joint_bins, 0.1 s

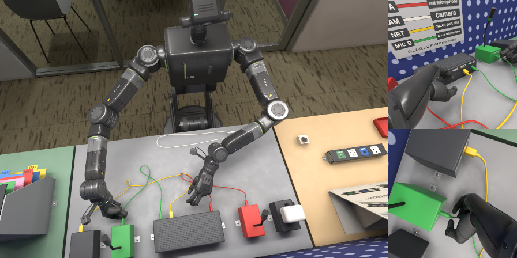R joints 74 45 -60 48 -101 72 -79, 664 -405 852, 38 70 -61, 4 -67 -74, 8, tips 18 30 106, 18 64 108, 6 43 74, -10 40 66, -22 40 58. L joints 84 15 -93 83 -147 38 -88, 605 -114 891, 15 -53 -84, -95 16 -26, 23, tips 17 -47 122, 21 -85 126, 3 -85 125, -9 -33 67, -19 -34 60. Torso joints 246. Base. Camera 768 -137 1851, -44 8 -90, 14 99 2

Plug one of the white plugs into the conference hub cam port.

128 130 128 130 128 129 128 21 128 128 128 128 128 128 128 128 128 128 128 128 128 128 128 128 128 128 128 128 128 128 61 128 128 128 128 128 128 128 128 128 128 128 128 128 128 128 128 128 128 128
